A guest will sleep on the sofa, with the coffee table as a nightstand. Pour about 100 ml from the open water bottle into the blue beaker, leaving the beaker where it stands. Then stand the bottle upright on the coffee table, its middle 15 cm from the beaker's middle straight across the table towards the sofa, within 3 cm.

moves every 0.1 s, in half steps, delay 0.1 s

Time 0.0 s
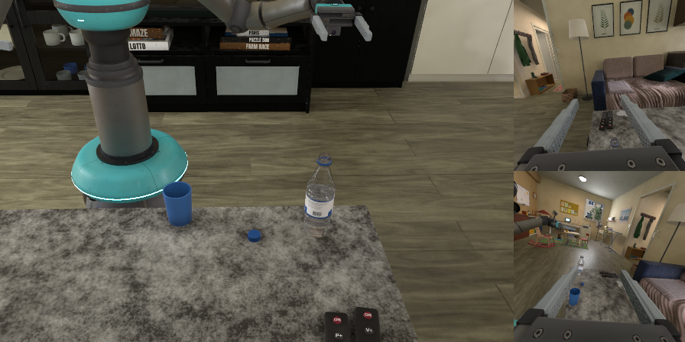C535 R377572450597507478479488403080e319596524 L546568469506507400400498494080e489585564

hold
L498506500
L494518502
L488540504504498500500
L482560508510498502500
L478578510514496502500
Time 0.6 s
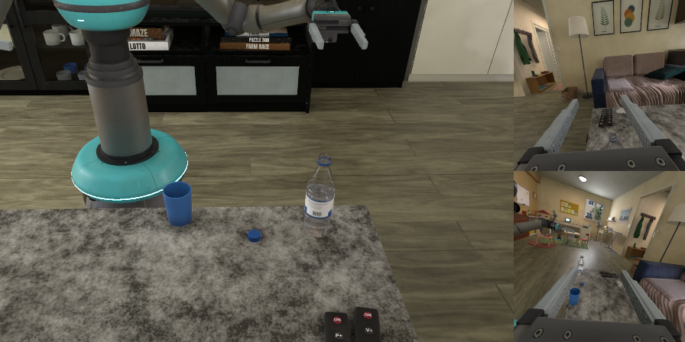C535 R377572450597507478479488403080e319596524 L544576470507510401400498493080e485587565

L478590510518494502500
L476594508520494502500
L476594508522494502500
L476594506522494504500
L478594504522494504500
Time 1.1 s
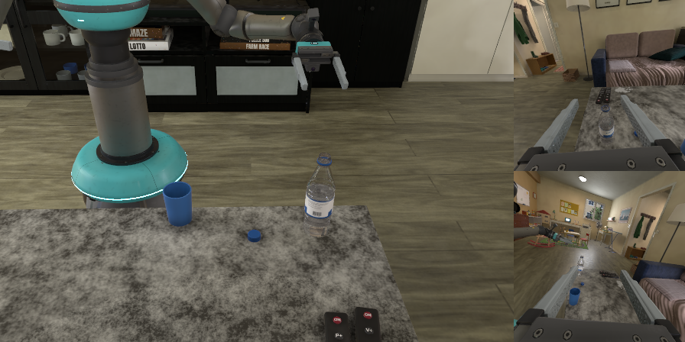C535 R377572450597507478479488403080e319596524 L537602472512529405401497487080e477589570

L480594502524492504500
L482594500524492502500
L484592494524492502500e496508492
L488590488526492504500e504510484
L492580482526494504500e512508476
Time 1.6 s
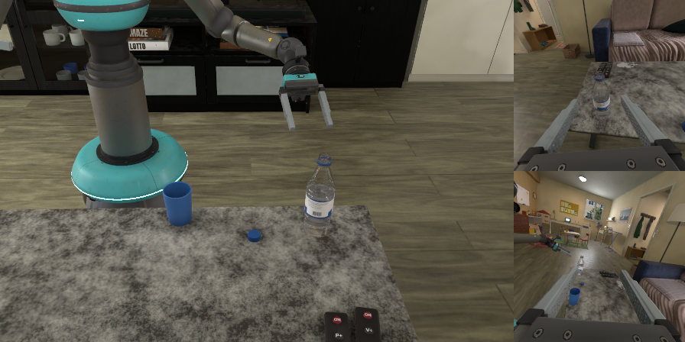C535 R377572450597507478479488403080e319596524 L533627471517550415402498479080e475591570

L498570478524494504500
L502554474518494502500
L504540476512496500500
L504524482506498500500
L502512490
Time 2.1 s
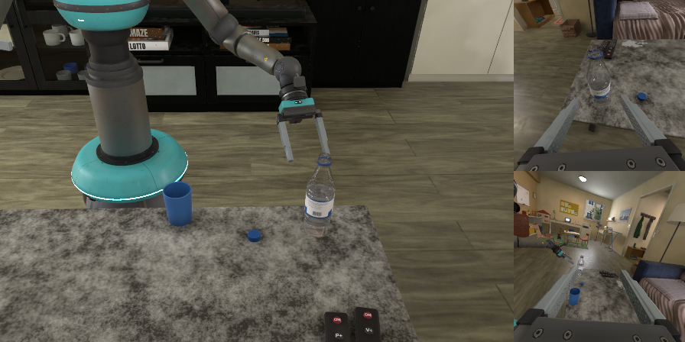C535 R377572450597507478479488403080e319596524 L533641465520562424403500475080e478593563

L500504496
hold
hold
L502508488
L506520474
L511536454
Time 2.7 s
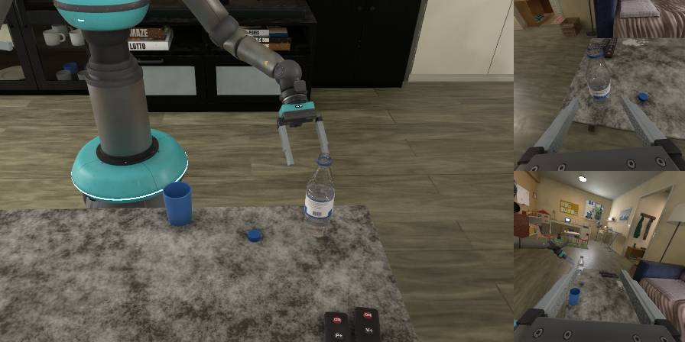C535 R377572450597507478479488403080e319596524 L533643462520562424403500475080e479595558

L515548438
L515554432
L515552436
L513544446
L511536456500500500494
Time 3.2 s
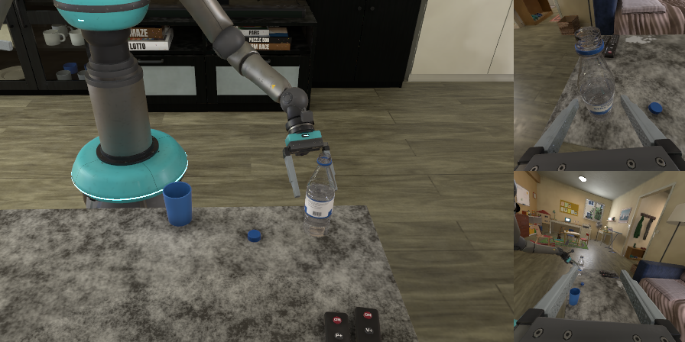C535 R377572450597507478479488403080e319596524 L538656446520562424403500475080e483597537

L507526470
L504516482
hold
L500502498
hold
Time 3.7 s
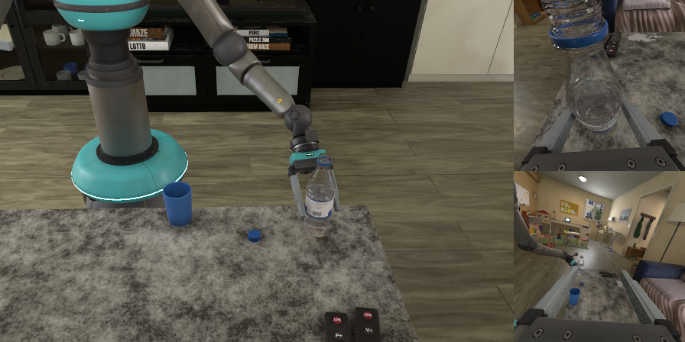C535 R377572450597507478479488403080e319596524 L539661440520562424403500475074e484597530

L500500500500500500494
hold
hold
L500500500500500500494
hold
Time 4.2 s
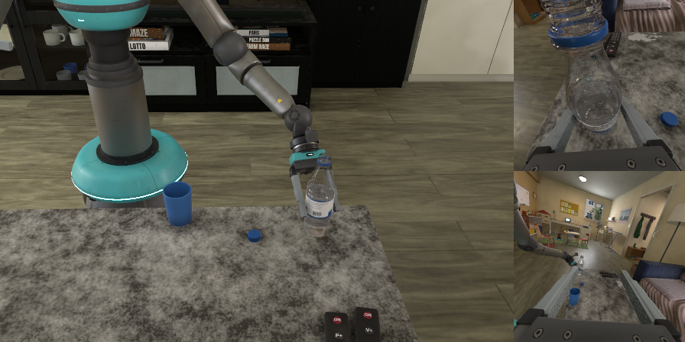C535 R377572450597507478479488403080e319596524 L539661440520562424403500475064e484597530

L500500500502500500494
hold
L500500500500500500494
hold
hold
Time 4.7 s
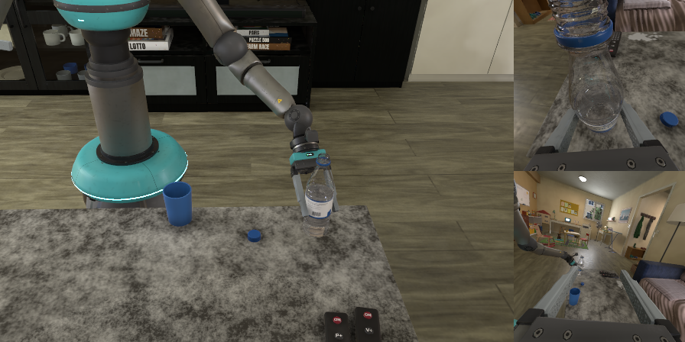C535 R377572450597507478479488403080e319596524 L539661440520562424403500475063e484597530

L500494500
L498484500
L494462498500502498500
L488450496502506494500e503500530
L476456494506514488500
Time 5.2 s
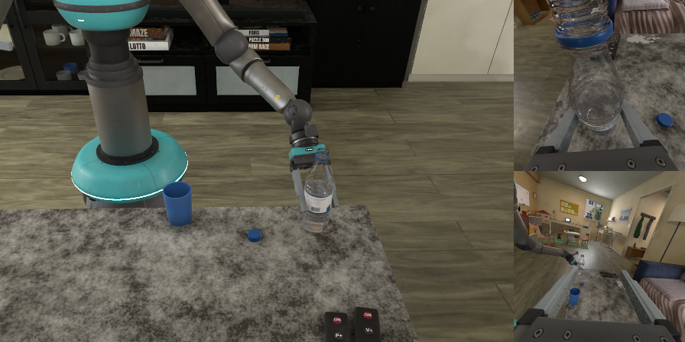C535 R377572450597507478479488403080e319596524 L538656440519562424403502476063e485596533

L464470493508522482500
L458482491506526478500
L456492491506526476500
L456496491506526476500
L456498491506526476500
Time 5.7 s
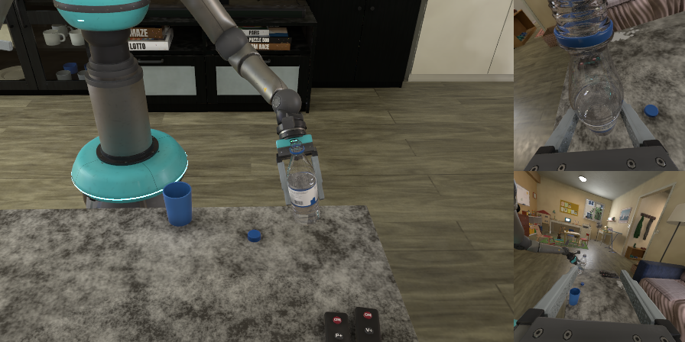C535 R377572450597507478479488403080e319596524 L528651437516564425402521498063e485596539

L456498489504526476500
L456498491502526478500
L456498491502526478500
L454498489500526476500
L454500489498526476500
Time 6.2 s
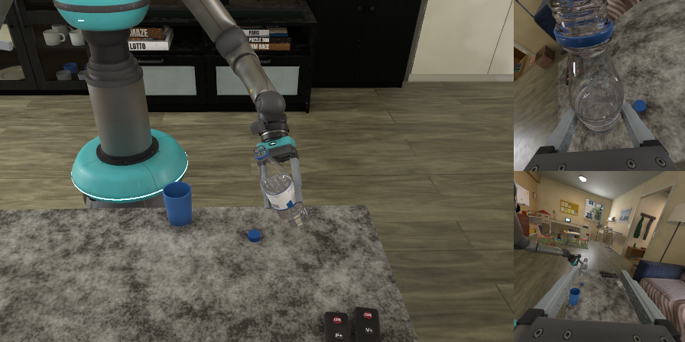C535 R377572450597507478479488403080e319596524 L515651434512564424412542522063e485596541

L456504491498526476500
L456504491498526476500
L454504489496524476500
L454504489494524476500
L454506489494526476500
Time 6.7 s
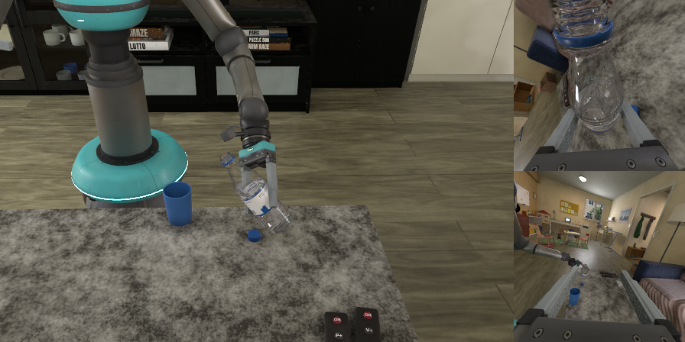C535 R377572450597507478479488403080e319596524 L501652431506558419434563540063e484596542

L456506491492526478500
L454506491492526478500
L454506489490526478500
L454506487488526478500
L458506489488524480500
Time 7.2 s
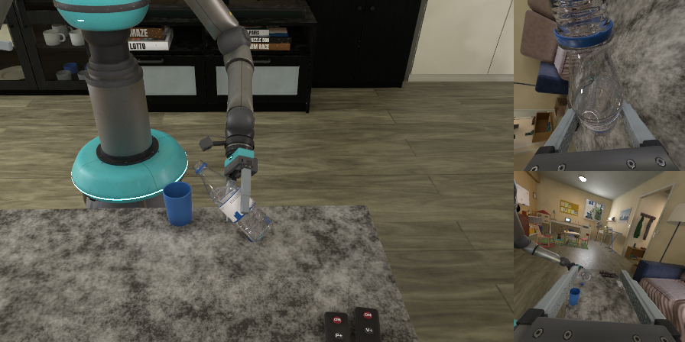C535 R377572450597507478479488403080e319596524 L489655427497550414461579547063e487595540

L460504491488524480500
L466502493488524482500
L472502495490520484500
L480500496490516488500
L486500498492512492500
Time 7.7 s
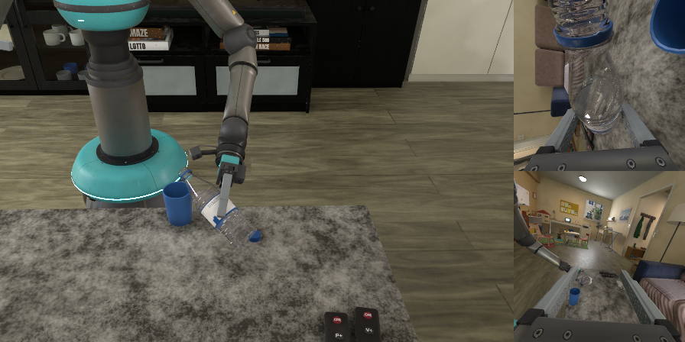C535 R377572450597507478479488403080e319596524 L481656425488543411482588545063e490592535

L492500498496506496500
L496500500498502498500
L498498500
hold
L500498500
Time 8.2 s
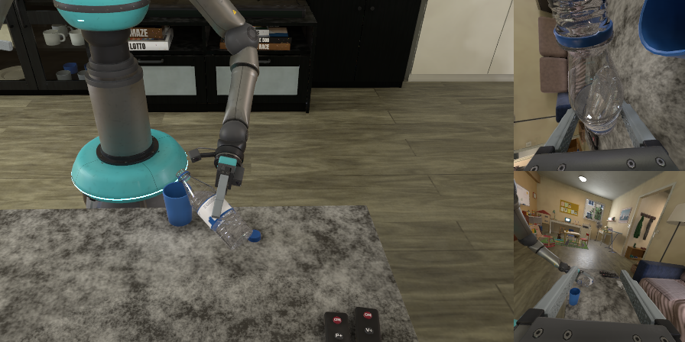C535 R377572450597507478479488403080e319596524 L479656425485541410486589543063e491591533

hold
L500498500500500498500
L502502498496500494500
L502506498490500490500
L502506498488500486500
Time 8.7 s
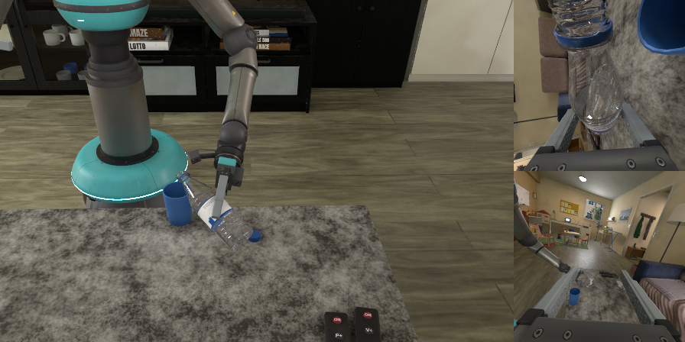C535 R377572450597507478479488403080e319596524 L479657425487538409490591540063e490593533

L502502496486500484500e482512494
L504494494484500482500
L504484496484500482500
L502478498484500484500
L502478500486500486500
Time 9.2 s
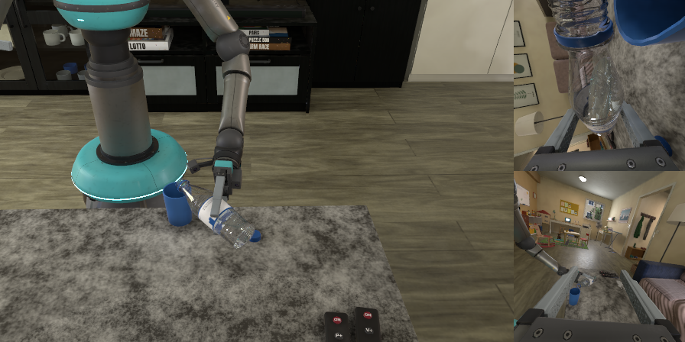C535 R377572450597507478479488403080e319596524 L480655423492526404505596526063e485596533

L502482500490500490500
L500486500494500494500e504498502
Le506498500
L498496500
L498496500498500500500
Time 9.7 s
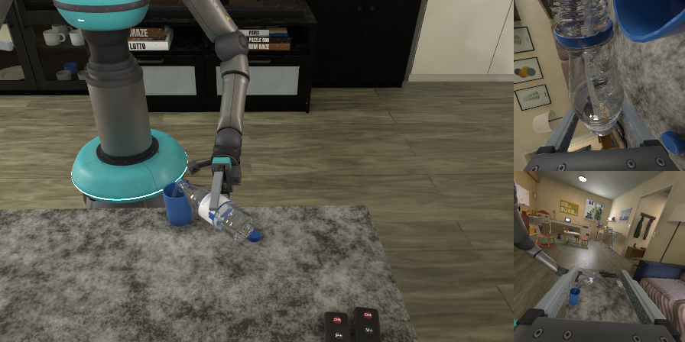C535 R377572450597507478479488403080e319596524 L480652424493522403510597521063e485596534

L500496500498500498500
hold
L500496500
L498496502
L498496502498500500500
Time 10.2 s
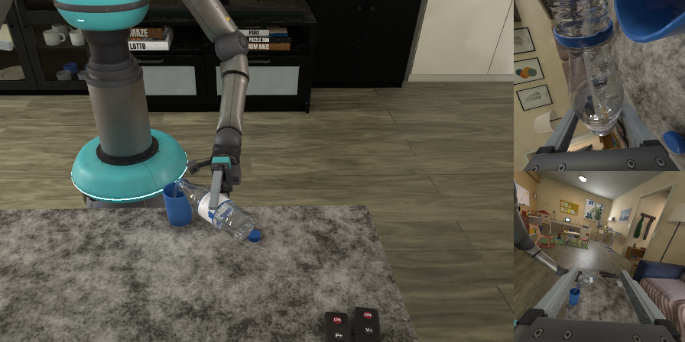C535 R377572450597507478479488403080e319596524 L480651423493521402511597520063e485596534

L500498502498500498500
hold
L500498500
hold
L500496500498500498500
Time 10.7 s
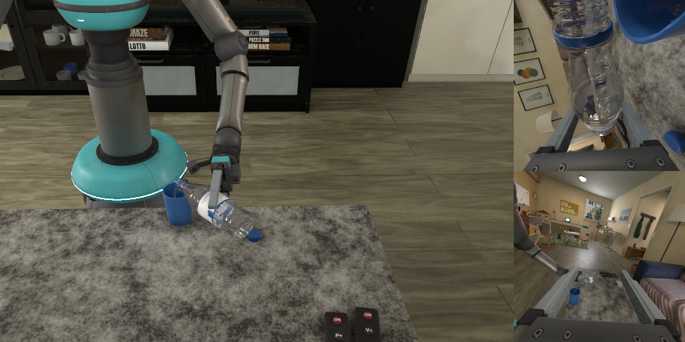C535 R377572450597507478479488403080e319596524 L480651424494520402512597519063e484597535

hold
L500496502
hold
L498498500498500498500
L498498500
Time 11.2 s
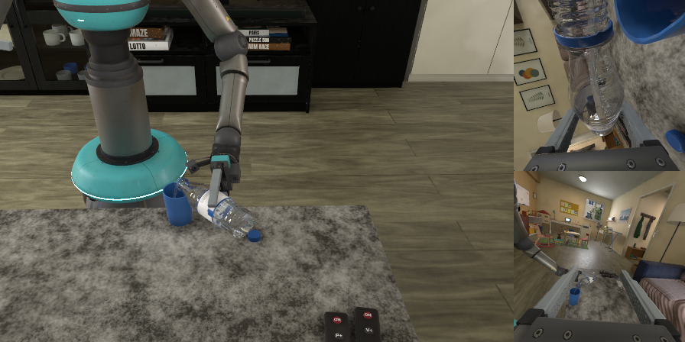C535 R377572450597507478479488403080e319596524 L480651424494519402514597518063e484597535

L500496500
hold
L500496500498500498500
hold
L498504502502500504500
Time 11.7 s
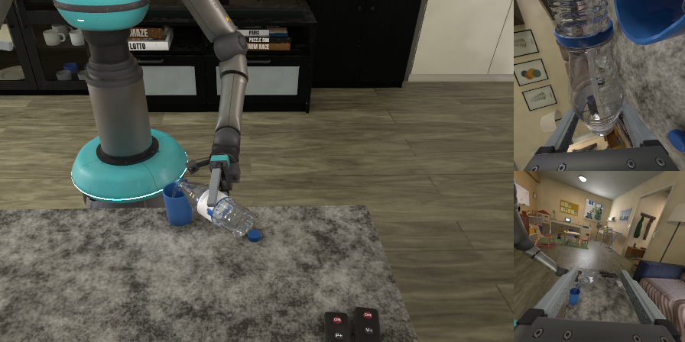C535 R377572450597507478479488403080e319596524 L480650424494518402515597517063e484597536

L498512502508500508500
L496524504514500514500
L494532506518500520500
L496530506518500520500
L498520502516500516500
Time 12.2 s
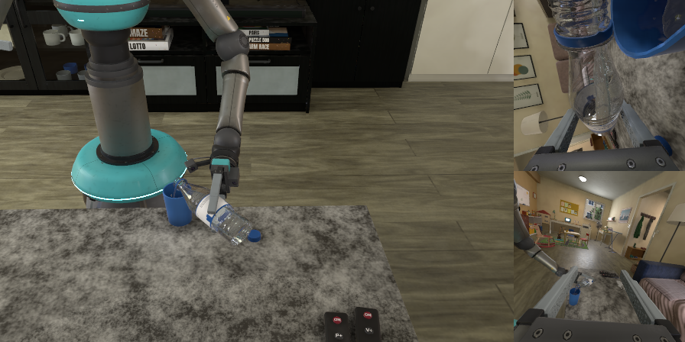C535 R377572450597507478479488403080e319596524 L479657425491529405501596530063e486595534

L498510502510500510500
hold
hold
hold
hold
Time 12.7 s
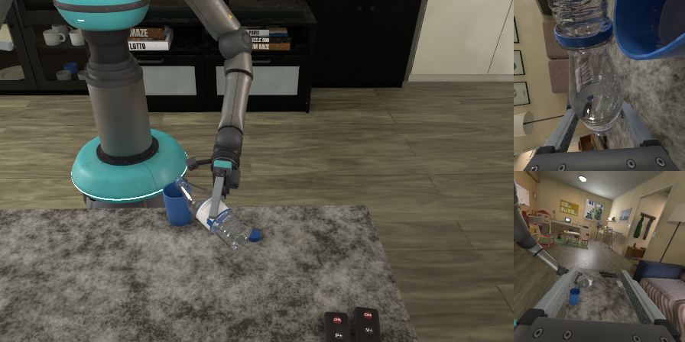C535 R377572450597507478479488403080e319596524 L478658425489533406496594534063e487594533

hold
hold
hold
hold
hold
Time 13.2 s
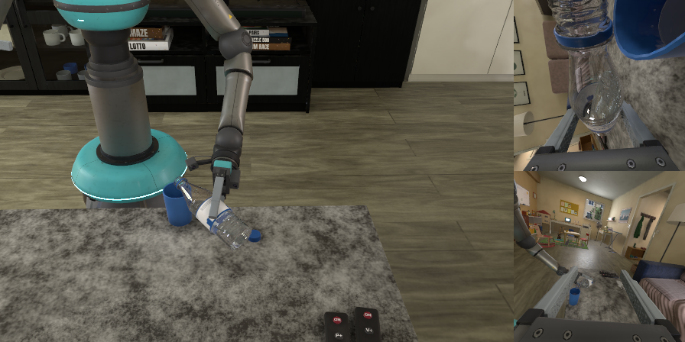C535 R377572450597507478479488403080e319596524 L478658425489533406497594534063e487594533

hold
hold
hold
hold
hold
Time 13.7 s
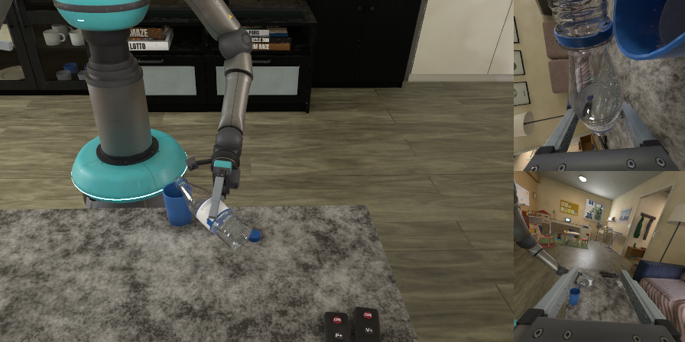C535 R377572450597507478479488403080e319596524 L478658425489533406497594534063e487594533

hold
hold
hold
hold
L498494498502498504500
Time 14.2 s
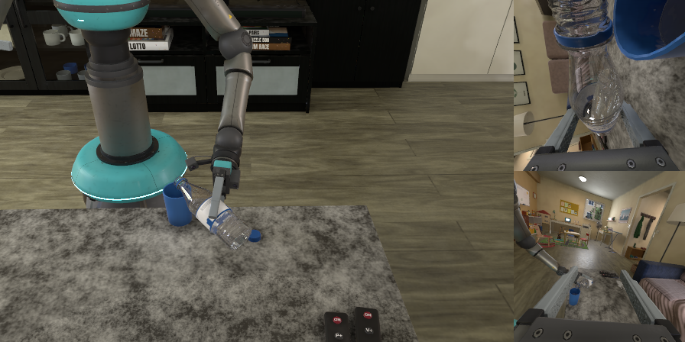C535 R377572450597507478479488403080e319596524 L478658425489533406497594534063e487594533

L496490496506496508500
L492488496512494514500
L490488496518492520500
L486488494520490524500
L482488490520488526500
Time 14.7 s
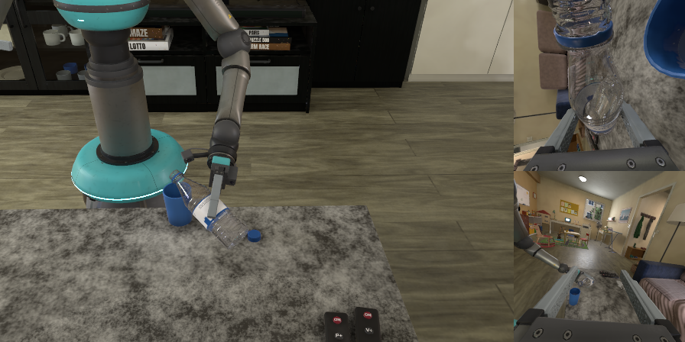C535 R377572450597507478479488403080e319596524 L476656424489543410482588544063e486595536

L480490490521488528500
L478490488519488528500
L476490486518488526500
L474492486519488528500
L472492485519488528500
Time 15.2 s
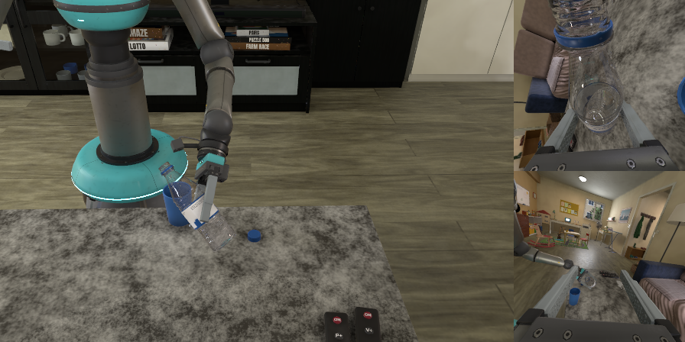C535 R377572450597507478479488403080e319596524 L469653421485557419453568556063e473603535

L470494485519488528500
L470496485517490530500
L472498485515490530500
L472500485515488530500
L470500487517488530500
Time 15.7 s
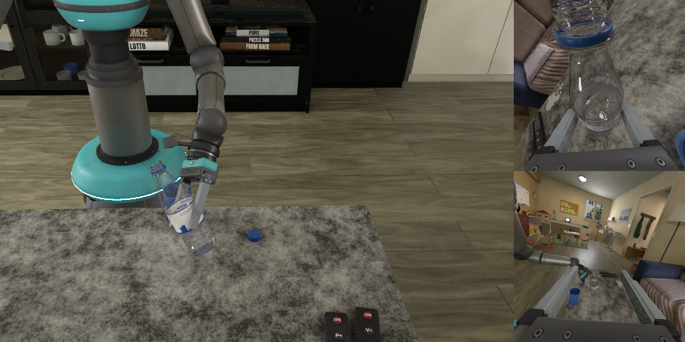C535 R377572450597507478479488403080e319596524 L462652416476563426431542559063e467604526

L472502489515488532500
L476504486513488532500
L478506488513488530500
L480508490513490530500
L484518492511490528500
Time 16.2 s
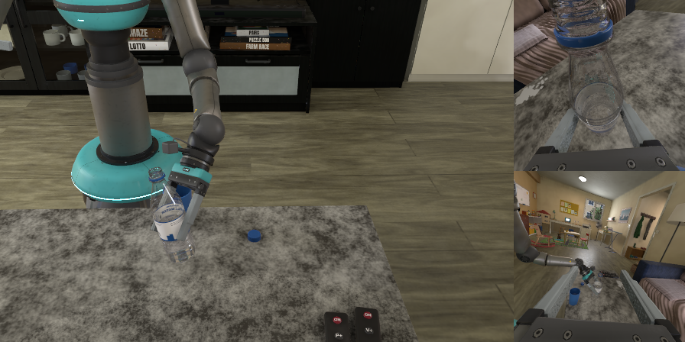C535 R377572450597507478479488403080e319596524 L455654413465564432416511554063e464604519

L488524494508492522500
L492526498504496512500
L498524500
L500516500
L500508500
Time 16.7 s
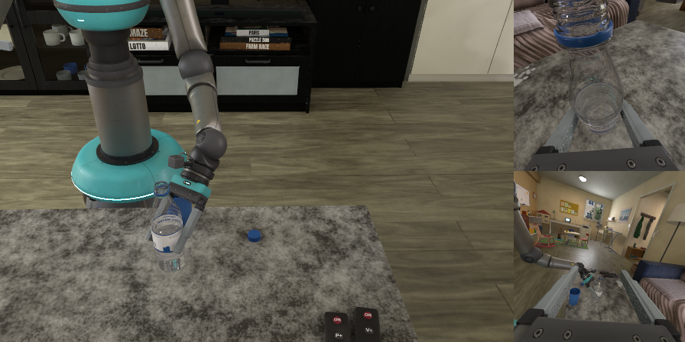C535 R377572450597507478479488403080e319596524 L453661412460562432414500551063e463604515

hold
hold
L500500500500500500518
hold
hold
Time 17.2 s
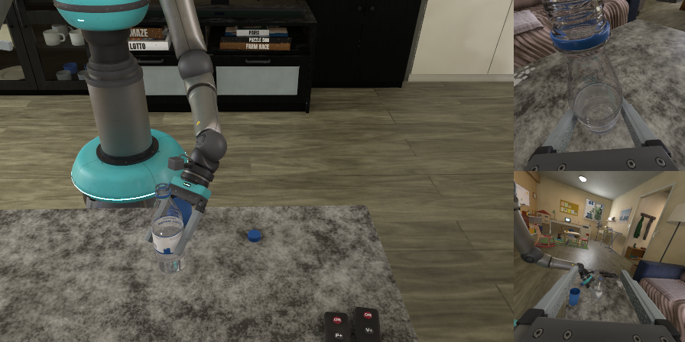C535 R377572450597507478479488403080e319596524 L453661411460562432414500551075e462604515

L500502502
hold
L504496506
L508488512
L516478524
